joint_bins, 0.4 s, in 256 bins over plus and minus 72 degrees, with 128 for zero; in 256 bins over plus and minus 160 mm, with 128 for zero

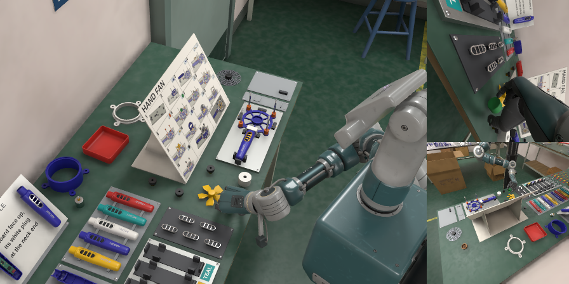R joints 36 48 -84 120 -9 -74 42, 441 -128 773, 32 -47 -83, 83 56 0, 28, tips 15 17 124, 15 76 125, 6 44 74, -10 41 66, -22 40 59. Torso joints 712. Base. Camera -46 617 1963, 42 -55 -72, -76 -65 5

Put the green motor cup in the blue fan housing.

132 139 136 127 158 154 129 75 128 128 128 128 128 128 128 128 128 128 128 128 129 127 128 128 128 128 128
